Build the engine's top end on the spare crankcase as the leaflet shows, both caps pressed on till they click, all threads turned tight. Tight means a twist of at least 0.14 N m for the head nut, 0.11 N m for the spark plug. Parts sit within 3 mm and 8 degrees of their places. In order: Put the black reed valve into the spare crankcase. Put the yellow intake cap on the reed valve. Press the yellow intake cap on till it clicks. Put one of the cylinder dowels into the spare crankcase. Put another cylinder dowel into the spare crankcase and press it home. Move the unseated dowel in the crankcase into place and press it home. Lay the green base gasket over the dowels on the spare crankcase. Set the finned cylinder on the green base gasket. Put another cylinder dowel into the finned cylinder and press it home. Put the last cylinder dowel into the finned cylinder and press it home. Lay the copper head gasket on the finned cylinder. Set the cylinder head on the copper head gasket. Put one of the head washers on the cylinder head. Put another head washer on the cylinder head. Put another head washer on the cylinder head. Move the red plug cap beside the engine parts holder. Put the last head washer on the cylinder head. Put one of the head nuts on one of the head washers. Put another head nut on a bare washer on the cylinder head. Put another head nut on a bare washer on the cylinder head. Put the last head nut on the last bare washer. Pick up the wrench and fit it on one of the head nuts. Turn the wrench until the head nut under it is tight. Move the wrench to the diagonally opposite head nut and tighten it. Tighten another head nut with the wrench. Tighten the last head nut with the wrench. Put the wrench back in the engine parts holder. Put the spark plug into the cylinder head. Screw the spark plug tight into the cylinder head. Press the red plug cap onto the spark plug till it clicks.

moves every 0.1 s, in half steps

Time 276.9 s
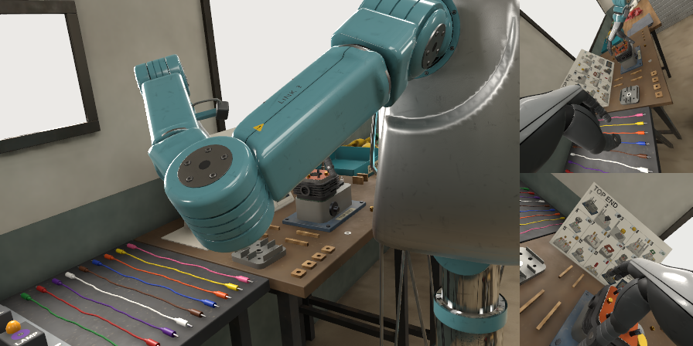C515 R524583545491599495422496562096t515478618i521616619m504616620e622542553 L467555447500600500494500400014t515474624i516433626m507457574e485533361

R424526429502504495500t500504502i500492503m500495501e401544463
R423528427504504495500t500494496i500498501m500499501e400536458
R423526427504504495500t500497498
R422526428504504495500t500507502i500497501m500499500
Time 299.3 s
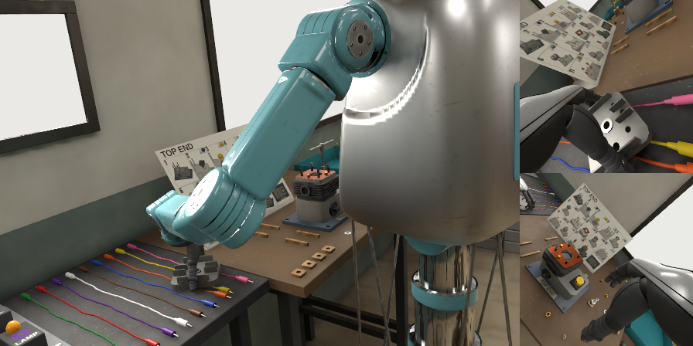C515 R577555576500600500411500546087t515496625i521598625m504598626e671516558 L450619488500600501501501400096t515515622i521389622m504392624e481552404

Lt500490503i500510504
Lt500493502i500510504m500501500
hold
hold
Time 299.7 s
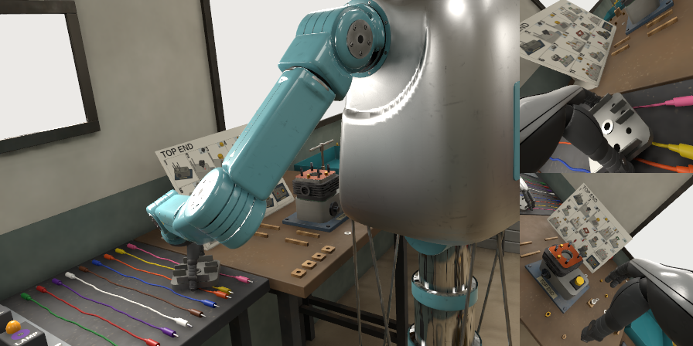C515 R577555576500600500411500546087t515496625i521598625m504598626e671516558 L450619488500600501501501400096t515515622i522388622m504394625e481552404

hold
hold
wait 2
Ri500501500
Rt500498500i498503500m500486498
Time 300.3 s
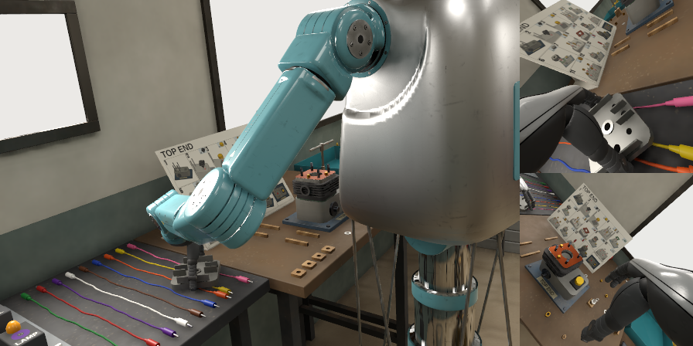C515 R577555577500600500411500546087t515496625i521599625m504597626e671516558 L450619488500600502501502400096t515515622i522389622m504394625e481552404

Rt500495499i496505499m500459482
Rt500493499i495506499m501452463
Ri496504499m502464453
Rt500497499
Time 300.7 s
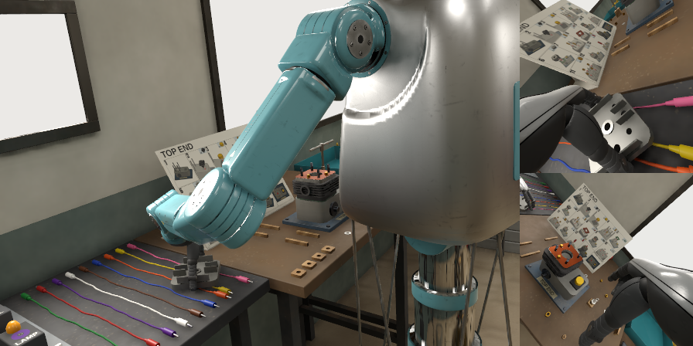C515 R577555577500600500411500546072t515489623i516605624m505548590e671516558 L450619488500600502501502400096t515515622i522389622m504394625e481552404

Rm501496485
Rm501499496
hold
Rm500500499 L500500500500500500500
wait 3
L500500500500500500500
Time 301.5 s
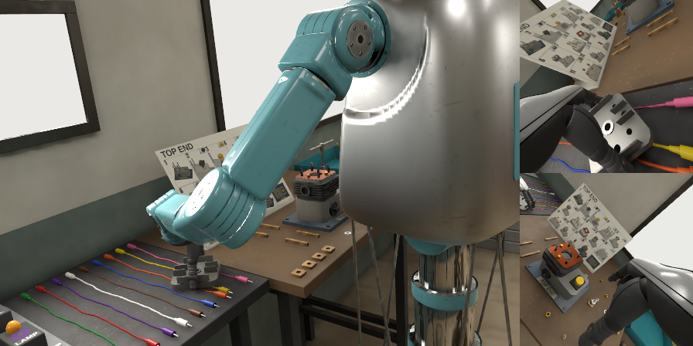C515 R577555576500600500411500546071t515488623i515605624m506544574e671516558 L450619488500600502501502400096t515515622i522389622m504394625e481552404

hold
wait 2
R488504493505490502500t500508501i500497501 Lt500495502i500506502
R474508484512478503500t501513501i500492501 Lt500498501i500502501
R466512478515470505500t500515501i500489501 Lt500499500i500499500m500499500
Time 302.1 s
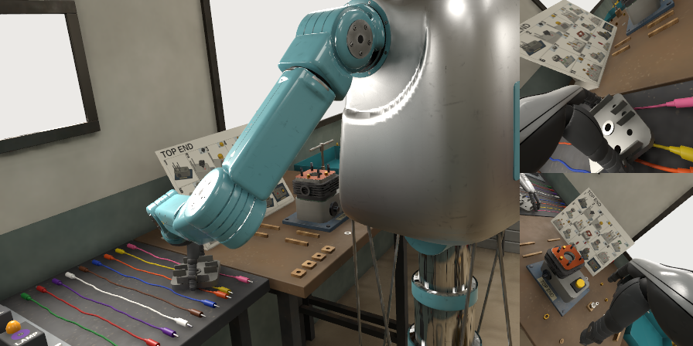C515 R575556575499600504408497539062t515495624i515601625m506544574e670518558 L450619489500600502501502400096t514518621i522389622m504394625e481552404

R464514478519468506500t500513500i500488500 Lt500499500i500498499m500498500
R465514476518466508500t500513500i500487500 Lt500500499m500497499
R465514476516466507500t500514500i500487500 L500498500t500502498i500497498m500497499
R464514478517468505500t500514500i500487500 L499488497t500506496i500494495m500492495
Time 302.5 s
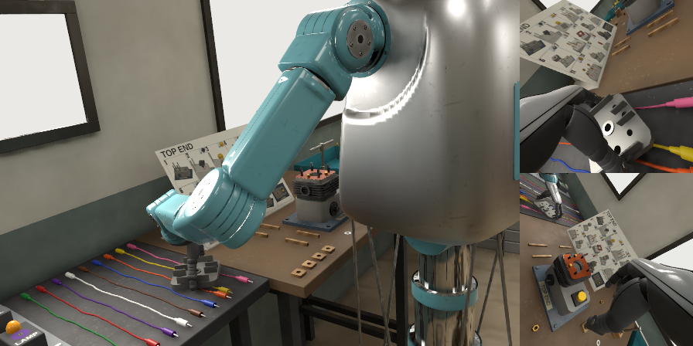C515 R567559571492598515402489515037t515512624i515585625m506544574e667523559 L450619489500600502501502400096t514518620i522388622m504391624e481552404

R462514477519468506500t500511500i500487500 L500476496497500501500t498506497i500493494m500492495
R462514477519468506500t500509500i500488500 L500466496t501503498i499496495
R464514478517468505500t500508500i500488500 L501460498t501498501i499507504m500503502
R465514480516466507500t500503499i500495499 L500464500t501491505i500510507m500511506
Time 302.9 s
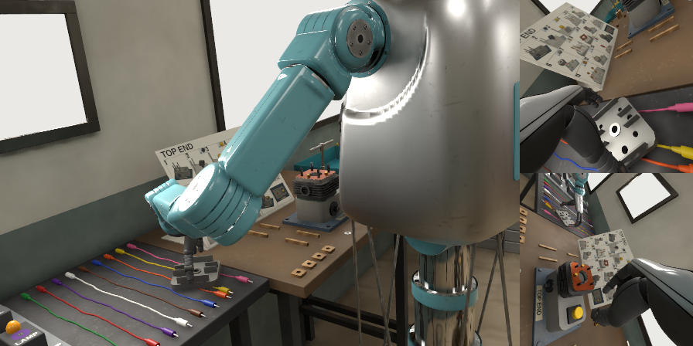C515 R559561566483595526402485490017t515524624i515570625m506543574e662528559 L450612488499600501501501400096t515522617i521384618m504385620e479549401

R465514480518466508500t502521494i503479494m500500498 L501472498503502499500t500489506i500511507m500512506
R466514478519468506500t500502500i500498500m500501500 L499476487507500499500i500512504m500512503
R464514478517468505500t501510497i501490497m500500499 L501476474513500499500t500492503i500514502m500511500
R464514478517466505500t503524490i504477489m500500497 L503480460520500500500t501489502i500510501m500512500
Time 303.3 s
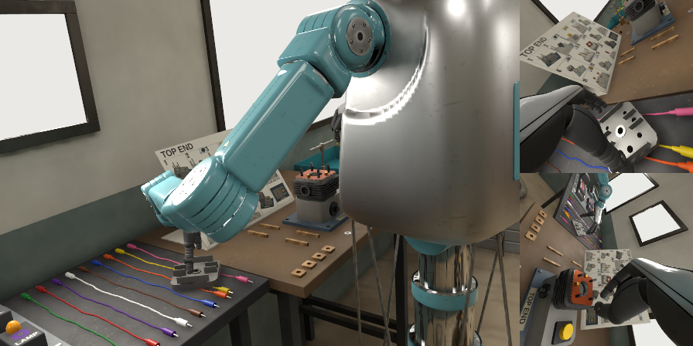C515 R551564562472590532408484465003t516534623i517559623m506544573e657532560 L450607485500600505501505400096t515511623i521400625m504400625e479546396

R464514478517466505500t499494502i498506502m500500501 L501484452524500500500i500509500m500512500
R466514478519468506500i498514505m500500502 L501488454522500499500i500511500m500513500
R465514480518468508500i498513504m500500502 L501490463517500501500t500493500i500512500m500512500
R465516480516466507500m500500501 L500494480511500500500t500489500i500512500m500512500
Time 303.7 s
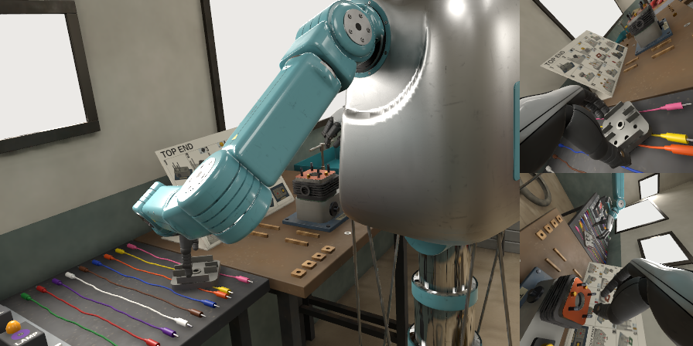C515 R543567558459584536420486442009t515530624i515564625m506544574e652535561 L450604477500598521501521402071t516501625i521414625m504416625e484542385

R465516480517466505500 Lt500489500i500512500m500512500
R462514481519468506500 L500502500t500489500i500512500m500512500
R463514479519468506500 Lt500490500i500512500m500511500
R465514480517468505500 Lt500489500i500507500m500505500
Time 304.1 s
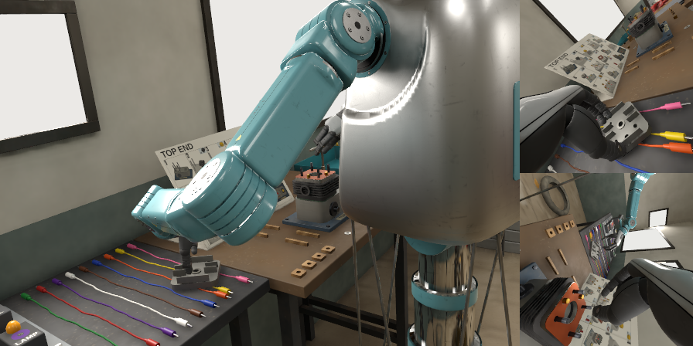C515 R535570554447577535437492423011t515528624i515565625m506544575e645537563 L450603476500597523501523403043t515487625i521429625m504430625e485542385

R466514483517468505500 Lt500490500i500505500m500504500
R470514484515470505500 Lt500489500i500503500
R475512487513476506500 Lt500496499i500504499m500503499
R486506492507486503500 Lt501479494i499516495m500508497
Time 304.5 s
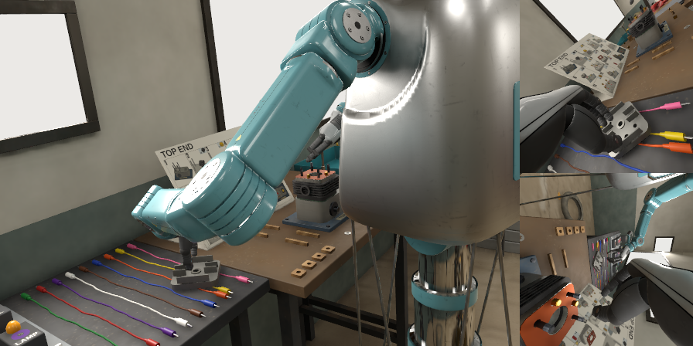C515 R528573550437571531454499411011t515528625i515565625m506544575e638538564 L450603476500597523501523403026t516476625i521434625m504434625e485542385

Lt500496500i500501500m500500501
Lt501489498i500504499m500502500
R500500500 Lt502478492i500511496m500506498
Lt499505501i500495501m500498500
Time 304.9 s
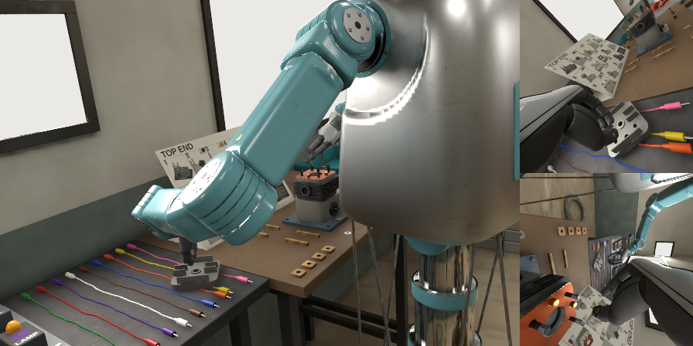C515 R527573550436571531457500410011t515528625i515565625m506544575e637538564 L450603476500597523501523403004t516460621i521444623m504439624e485542385

hold
L501500503t499515504m500494502 B500500502
L501500507500502500500 B500500504
L503500512500504500500 B501501506
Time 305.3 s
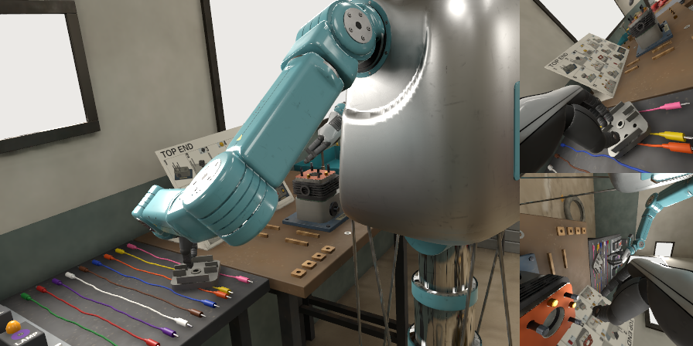C515 R527573549436571530457500410011t515528625i515565625m506544575e636538564 L450603476500597523501523403021t515471624i521435625m504435625e485542385

L504500515 B501501507
L503500519500504500500 B501501509
L506500520500504500500 B501501511
L507498523500506500500 B501501513
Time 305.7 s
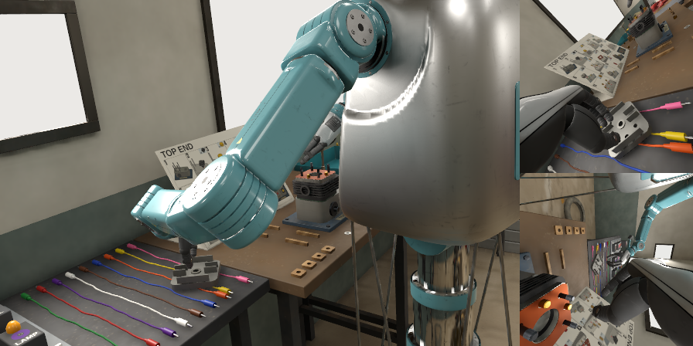C515 R524573548435571529459500409011t515528625i515565625m506544575e633538566 L450603476500597523501523403022t515472624i521435625m504435625e485543385

L508500527500506500500 B501501514
L508500532500506500500 B501502516
L510500533500508500500 B501502517
L509500535500508500500 B501502518
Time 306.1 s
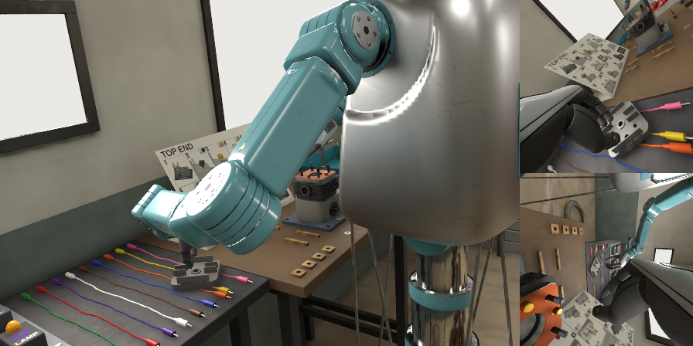C515 R519573546434571526463500407011t515528625i515565625m506544575e627538568 L450603476500597522501522403022t515472624i521435625m504435625e486546384

L510500537500508500500 B502502520
L511500540500508500500 B502502521
L513500541500510500500 B502502521
L514500543500510500500 B502502522
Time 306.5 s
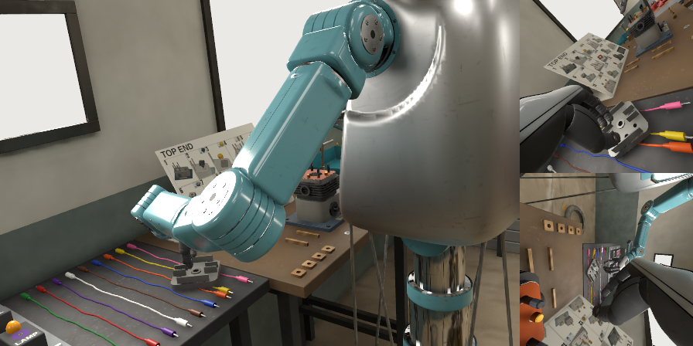C515 R512573541433571521470500405011t515528625i515565625m506544575e619538571 L450604476500598522501522402022t515472624i521435625m504435625e487549385

L514498543500510500500 B502502523
L513500545500510500500 B501502524
L511500544500510500500 B501502524
L513500545500510500500 B502502524
